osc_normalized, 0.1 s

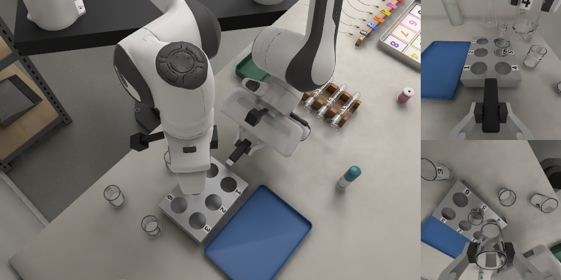R 731 -1 948, 0 0 -100, -100 8 0, 35. L 694 127 860, 57 -67 -47, -76 -65 0, 20. Camera 1028 -18 1589, -44 8 -89, 17 99 1

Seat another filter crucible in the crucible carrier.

[0.003, 0.085, -0.074, 0.000, 0.000, 0.000, 0.32, 0.000, 0.000, 0.000, 0.000, 0.000, 0.000, 1.00]
